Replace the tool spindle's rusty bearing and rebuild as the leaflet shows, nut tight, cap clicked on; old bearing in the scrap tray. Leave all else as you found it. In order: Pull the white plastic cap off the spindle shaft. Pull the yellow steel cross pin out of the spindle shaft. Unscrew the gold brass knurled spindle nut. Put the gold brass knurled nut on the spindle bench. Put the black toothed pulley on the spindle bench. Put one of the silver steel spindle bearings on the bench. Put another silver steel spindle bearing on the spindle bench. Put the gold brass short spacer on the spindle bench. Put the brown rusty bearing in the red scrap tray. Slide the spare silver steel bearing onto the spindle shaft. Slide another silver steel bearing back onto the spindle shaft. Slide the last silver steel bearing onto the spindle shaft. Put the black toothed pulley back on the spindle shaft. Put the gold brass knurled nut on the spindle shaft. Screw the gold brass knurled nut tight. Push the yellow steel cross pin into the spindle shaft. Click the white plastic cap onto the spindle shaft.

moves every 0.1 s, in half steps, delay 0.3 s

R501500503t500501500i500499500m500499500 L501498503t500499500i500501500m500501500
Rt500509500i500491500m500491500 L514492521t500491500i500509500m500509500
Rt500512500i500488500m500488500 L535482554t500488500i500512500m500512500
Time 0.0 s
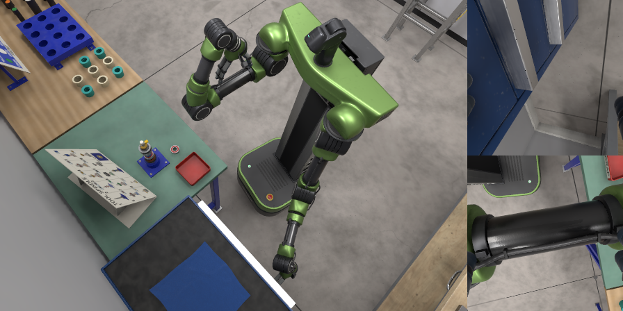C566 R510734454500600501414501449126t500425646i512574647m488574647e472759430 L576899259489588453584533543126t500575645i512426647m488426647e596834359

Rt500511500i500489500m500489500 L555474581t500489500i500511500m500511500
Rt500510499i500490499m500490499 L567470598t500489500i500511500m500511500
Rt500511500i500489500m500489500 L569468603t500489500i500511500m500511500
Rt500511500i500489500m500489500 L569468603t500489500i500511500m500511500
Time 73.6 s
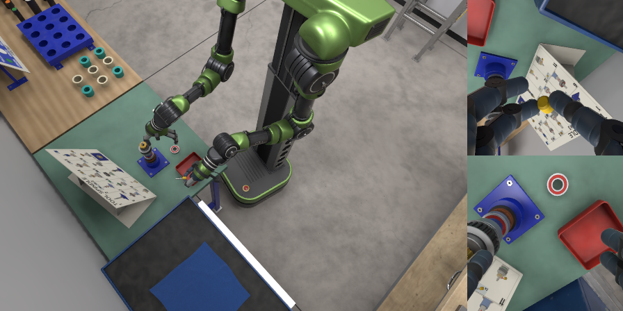C566 R430796406500600500598500517101t500441646i512559647m488559647e495757479 L464777354442582498467474409012t500512646i512476647m488489647e576759409

R468500469t500490498
R476498456t500489498
R480498458t500493499
R478496472
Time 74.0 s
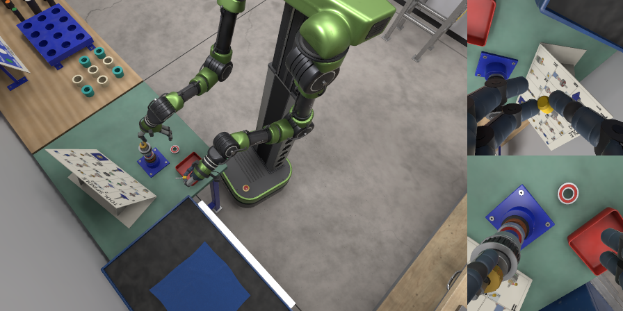C566 R423796409500600500599500516095t500447647i512559647m488559647e492757477 L464777355442582498467474409012t500512646i512476647m488489647e576759409

R483496488t500501501
Rt500504501
Rt500505501
hold
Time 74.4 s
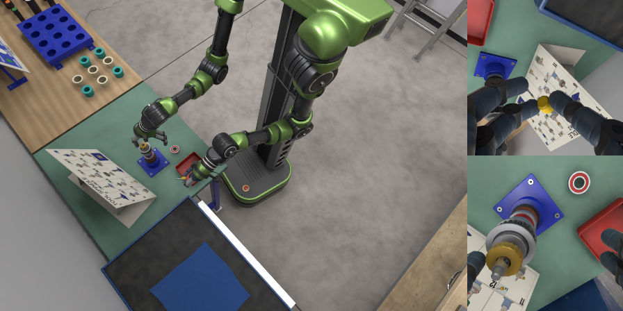C566 R419796402500600500599500517107t500435645i512559647m488559647e488755472 L464777354443582498467474409012t500512646i512476647m488489647e576759409

Rt500502500
hold
R484498497
R456498492
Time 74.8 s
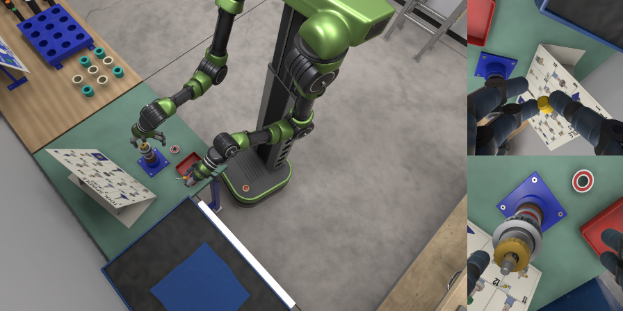C566 R417796402500600500599500517103t500439646i512559647m488559647e487754471 L464777354442582498467474409012t500512646i512476647m488489647e577759409

R446496493
R458498494
hold
hold
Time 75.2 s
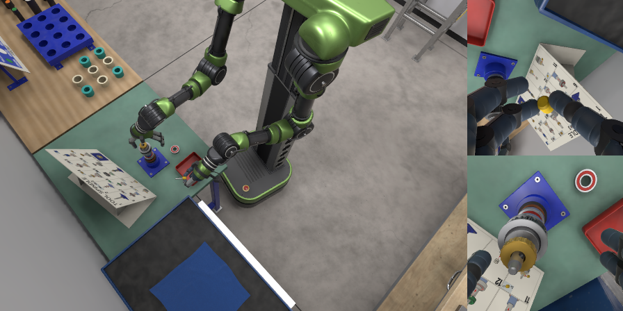C566 R416796401500600500599500517102t500440646i512559647m488559647e486754470 L464777354442582498467474409012t500512646i512476647m488489647e576759409

hold
hold
hold
Rt500510500i500490500m500492500
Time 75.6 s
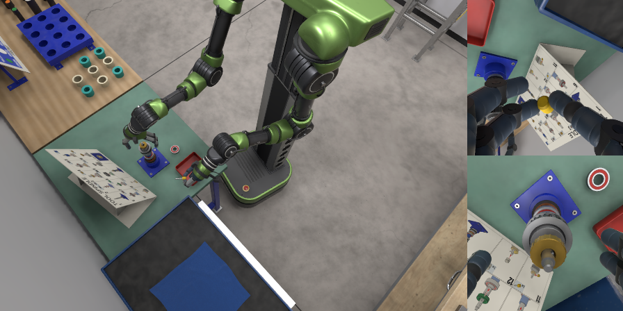C566 R409796400500600500599500517102t500440646i512559647m488559647e482752468 L464777354443582498467474409012t500512646i512476647m488489647e577759409

Rt500530500i500474501m500474501
Rt500533500i500474501m500474501
R501498503i500476500m500476500
Ri500483499m500482499
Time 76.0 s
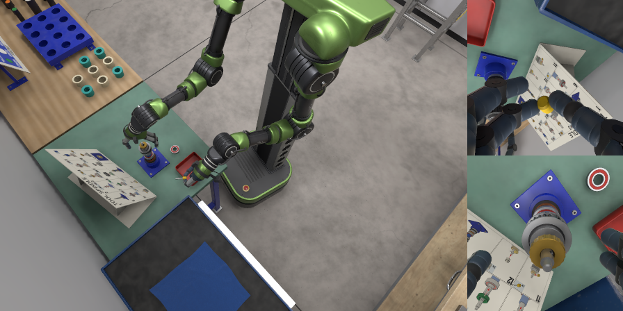C566 R409796400500600500599500517100t500441646i512558647m488558647e482752468 L464777354442582498467474409012t500512646i512476647m488489647e577759409

hold
hold
hold
hold
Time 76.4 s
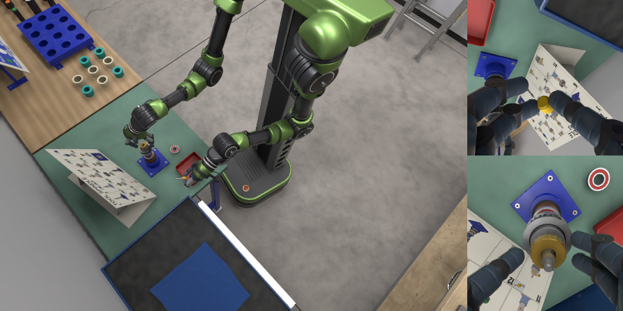C566 R409796400500600500599500517040t500473646i512529648m488530647e482752468 L464777354442582498467474409012t500512646i512476647m488489647e577759409

Rt500505500i500495500m500495500
Rt500506500i500494500m500494500
Ri500494500
Rt500506500i500499499m500499500
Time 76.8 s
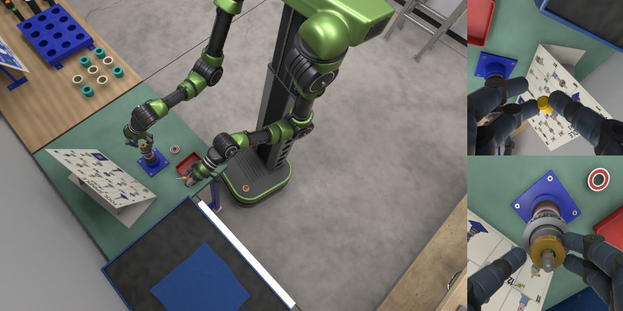C566 R409796400500600500599500517032t500474646i512524647m488523647e482752468 L464777354442582498467474409012t500512646i512476647m488489647e577759409

Rt500503499i500496499m500497499
Rt500506498i500493498m500495498
R501496503t500506497i500492497m500493497
R501478503t500507498i500491498m500492498
R503456503t500507498m500493498
R508426509t500506498i500493498m500495499
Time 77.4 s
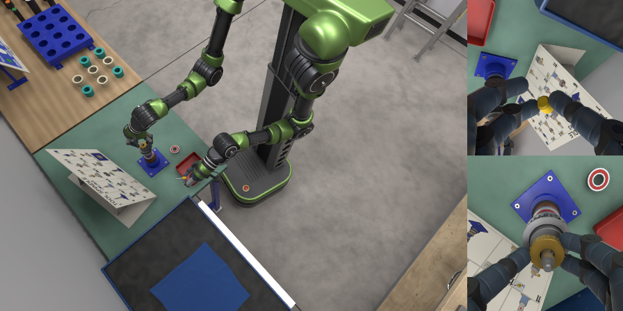C566 R409796400500600500599500517025t500479646i512521647m488520647e482752468 L464777354442582498467474409012t500512646i512476647m488489647e576759409

R516412522500502500500t500505498i500494498m500496499
R538440550500508500500t500506498
R557488578500512500500t500507498m500495499
R565546591500518500500
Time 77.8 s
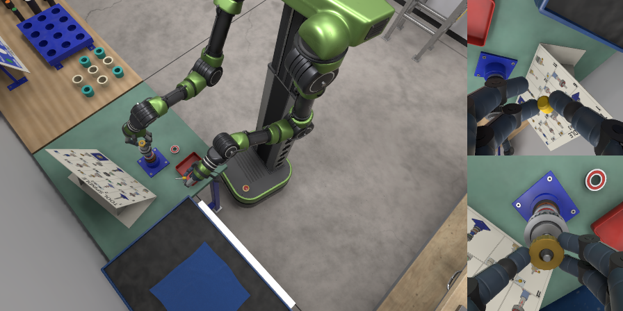C566 R409790401500600500599500517023t500479646i512520647m488519647e482752468 L464777354442582498467474409012t500512646i512476647m488489647e577759409

R564582588500522500500t500508498i500493498m500494498
R558606580502524501500
R552618572500526500500
R548624566501524498500
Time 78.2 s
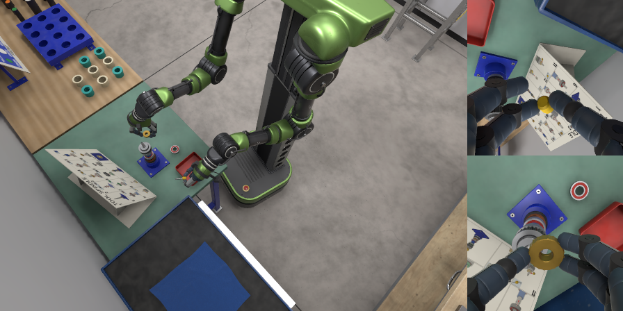C566 R417786410500600499599500511024t500479645i512520647m488519647e488755475 L464777354442582498467474409012t500512646i512476647m488489647e577759409

R546628564501524498500
R546628564500522500500
R546628564502522501500
R546628564500522500500
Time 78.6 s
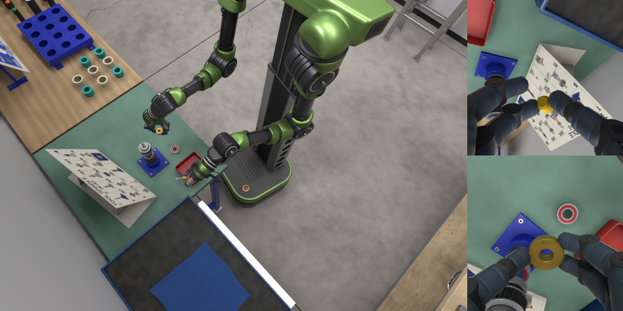C566 R425804423500600500600500497023t500479645i512520647m488519647e499759487 L464777354442582498467474409012t500512646i512476647m488489647e576759409

R545626561500520500500
R538616550500518500500
R529600539500512500500
R518574523500508500500
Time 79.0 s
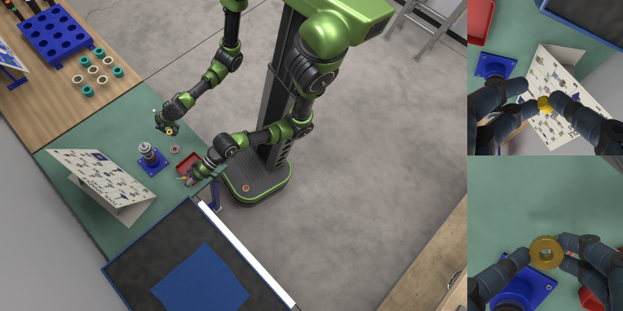C566 R433825433500600500599500485023t500479646i512520647m488519647e506760495 L464777354442582498467474409012t500512646i512476647m488489647e576759409

R509550511
R505528504
hold
hold
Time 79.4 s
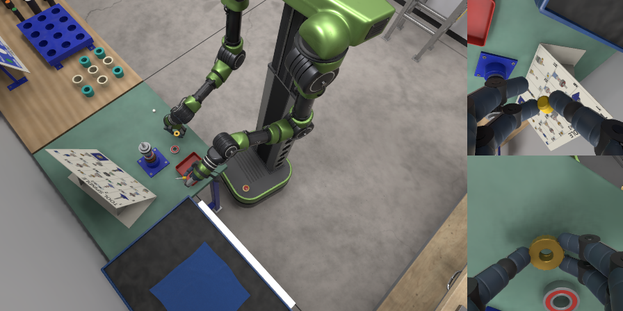C566 R438842439500600500597500477023t500479646i512520647m488519647e508760498 L464777354442582498467474409012t500512646i512476647m488489647e576759409

R501500503
hold
hold
R501502503t500504499i500497499m500497499
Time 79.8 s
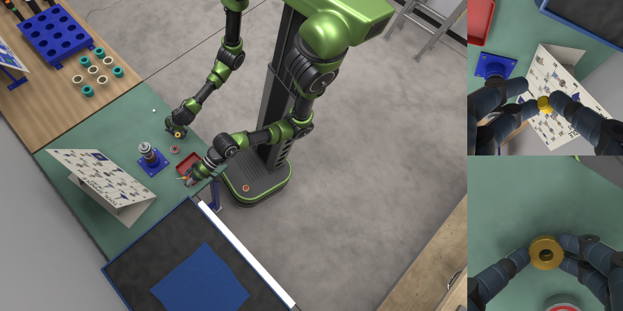C566 R438846440500600500597500476023t500479646i512520647m488519647e507760497 L464777354442582498467474409012t500512646i512476647m488489647e576759409

Rt500499500i500499500m500499500
Rt500498500i500501500m500502500
R499496502t500497500i500503500m500503500
R496474499t500496500i500505500m500504500
R488446492499498502500t500492500i500509500m500509500
R471420478499494502500t500485500i500515500m500516500
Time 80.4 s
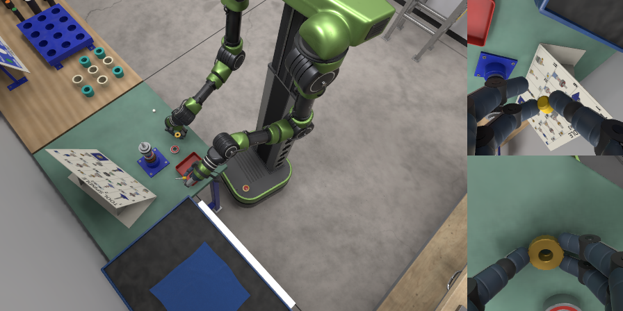C566 R438846440500600500597500476025t500478646i512520647m488519647e507760497 L464777354442582498467474409012t500512646i512476647m488489647e576759409

R457404465500490500500t500485500i500516500m500517500
R444396454500488500500
R437392450500486500500
R435390449500486500500
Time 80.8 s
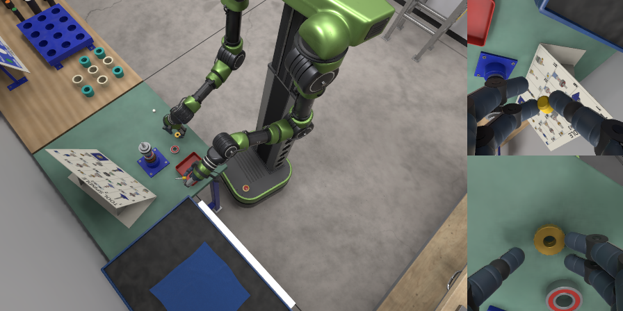C566 R436839439500600500597500477041t500470646i512528647m488528647e508760497 L464777354442582498467474409012t500512646i512476647m488489647e576759409

R433390447500486500500
R434390445500484500500
R438394440500482500500
R441398430500484500500
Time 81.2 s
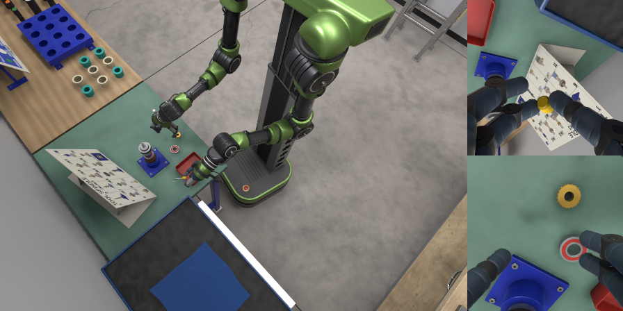C566 R426822431500600500599500484063t500459646i512540647m488540647e502760491 L464777354442582498467474409012t500512646i512476647m488489647e576759409

R445408419499486502500
R458432404500486500500
R473458396500488500500
R489490412500490500500
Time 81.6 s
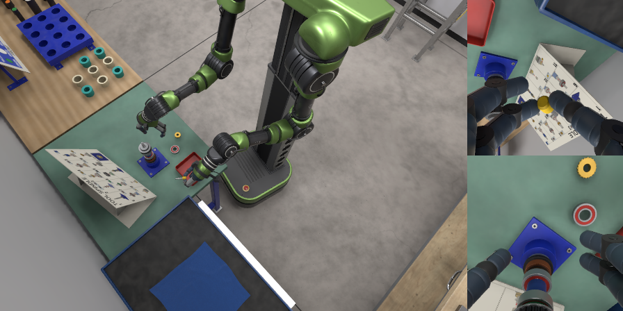C566 R415805421500600500600500493064t500459646i512540647m488540647e492758481 L464777354442582498467474409012t500512646i512476647m488489647e576759409

R496514436
R501534465
R501542485
R501534496497498501500
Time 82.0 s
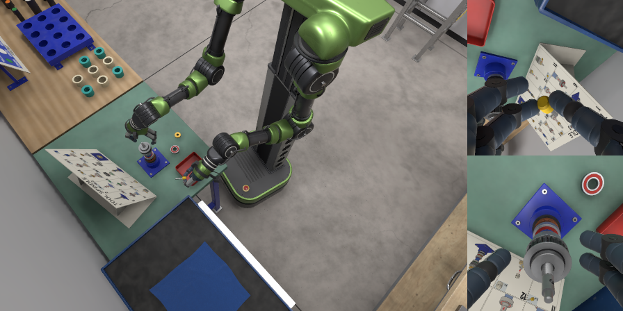C566 R409797405500600500600500500064t500459646i512540647m488540647e483753469 L464777354443582498467474409012t500512646i512476647m488489647e576759409

hold
hold
R501500503500500500500
hold
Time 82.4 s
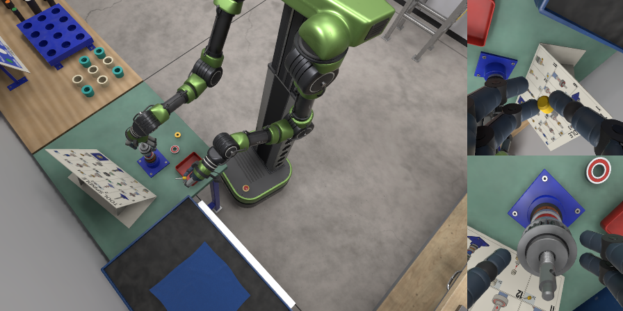C566 R409803400500600500600500501064t500459646i512540647m488540647e482751467 L464777354442582498467474409012t500512646i512476647m488489647e577759409

hold
Rt500508500i500492500m500492500
Rt500512500i500488500m500488500
Rt500512500i500488500m500488500
Rt500502499i500498499m500498499
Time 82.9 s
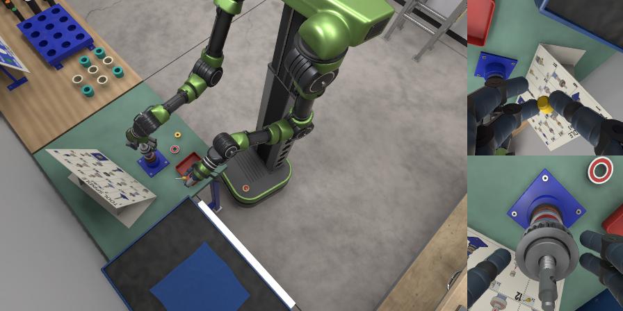C566 R409804401500600500600500502064t500459646i512540647m488540647e482751467 L464777354442582498467474409012t500512646i512476647m488489647e577759409

R502500501t500504499i500496499m500497499
Rt500509497i500493498m500493498
Rt500513497i500490498m500491498
hold
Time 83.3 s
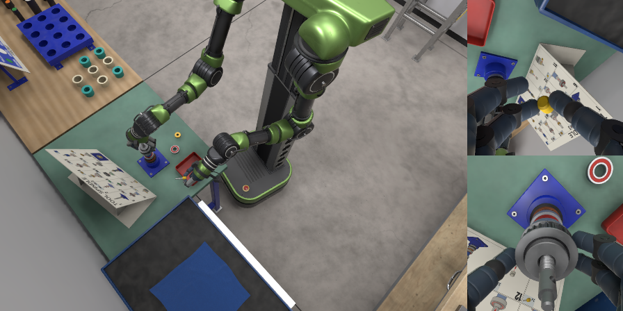C566 R409804401500600500600500502048t500467646i512533647m488532647e482751467 L464777354442582498467474409012t500512646i512476647m488489647e577759409

R501488503t500513497i500488498m500489498
R502470501
R502440501
R502408501
R500382506
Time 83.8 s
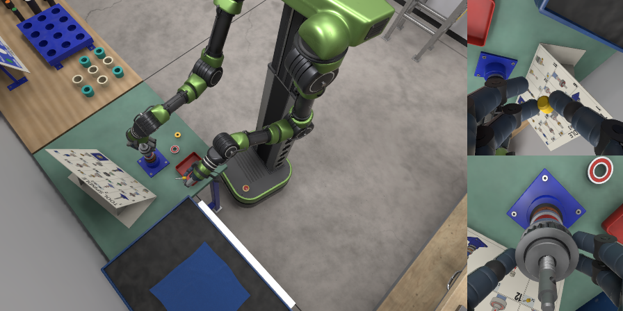C566 R409804401500600500600500502047t500468645i512533647m488532646e482751467 L464777354442582498467474409012t500512646i512476647m488489647e577759409

R496368518
R489392541
R477442570
R470504591
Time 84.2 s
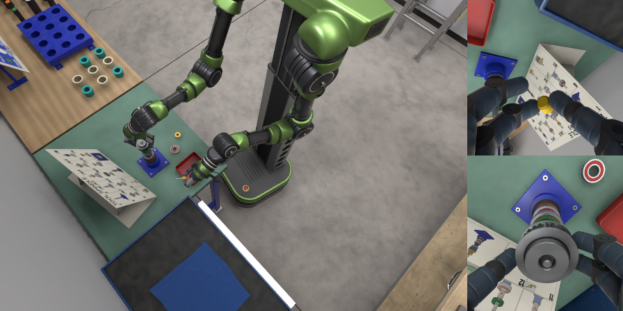C566 R409792400500600500600500502047t500468645i512532647m488531646e482751466 L464777354442582498467474409012t500512646i512476647m488489647e577759409

R468554599
R468584597
R470600591
R471606587
